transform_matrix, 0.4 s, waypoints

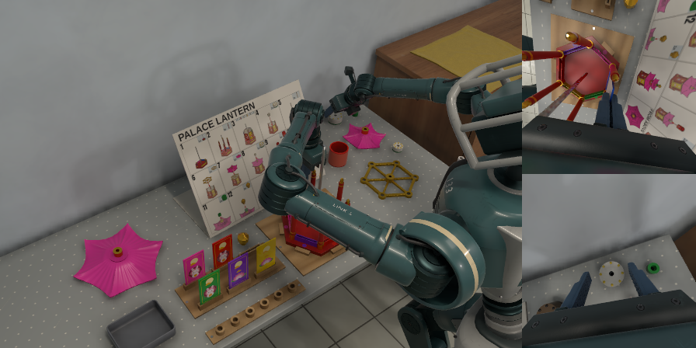R 715 -338 41, 57 -15 -81, -26 -97 -1, 66. L 504 61 140, 0 0 -100, 99 -15 0, 2. Base. Camera -202 918 1175, 52 -52 -68, -69 -72 2
right matrix: 0.783 -0.260 0.565 0.715 -0.215 -0.966 -0.146 -0.338 0.584 -0.007 -0.812 0.041; gripper: 0.066
left matrix: 0.150 0.989 0.001 0.504 0.989 -0.150 -0.001 0.061 -0.001 0.001 -1.000 0.140; gripper: 0.002
base: 0.000 0.000 0.000

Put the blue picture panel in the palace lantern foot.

right matrix: 0.783 -0.260 0.565 0.715 -0.215 -0.965 -0.146 -0.338 0.584 -0.007 -0.812 0.041
left matrix: 0.149 0.989 0.002 0.505 0.989 -0.149 -0.001 0.061 -0.001 0.002 -1.000 0.134; gripper: 0.000
